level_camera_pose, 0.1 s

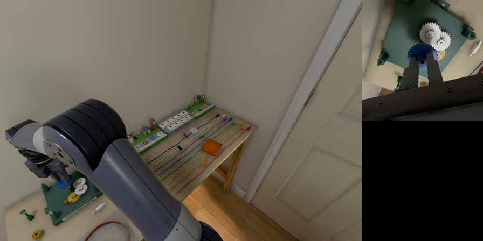R -437 538 334, -1 100 0, 100 1 -3, 17. Base. Camera 1428, 0 62 79, 100 0 0
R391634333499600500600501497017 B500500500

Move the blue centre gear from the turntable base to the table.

R394632328499600500600501497000
